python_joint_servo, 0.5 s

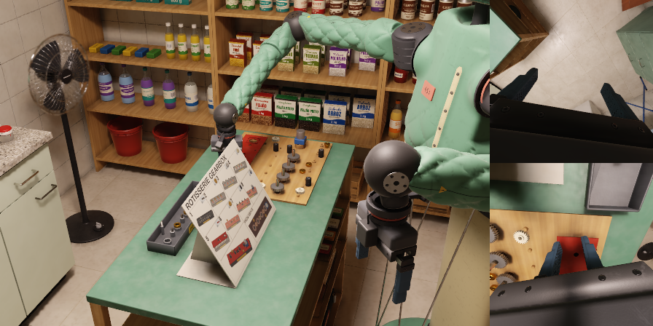R joints 77 74 -103 109 -103 67 -30, 639 -502 96, 0 -1 -100, 93 -37 1, 34. L joints 116 76 -105 102 98 -98 26, 693 580 487, 0 0 -100, 0 100 0, 110. Torso joints 888. Base. Camera 1138 1199 1135, -27 -82 -50, -94 33 -3
right.servo_j([1.346, 1.293, -1.800, 1.903, -1.802, 1.169, -0.523])
right.gripper.move(0.034)
left.servo_j([2.024, 1.330, -1.837, 1.779, 1.709, -1.714, 0.445])
left.gripper.move(0.110)
torso.move(0.888)
base.move(0.000, 0.000, 0.000)

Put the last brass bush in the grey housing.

right.servo_j([1.275, 1.521, -1.803, 2.089, -1.871, 1.117, -0.660])
left.servo_j([2.023, 1.328, -1.838, 1.776, 1.708, -1.713, 0.444])
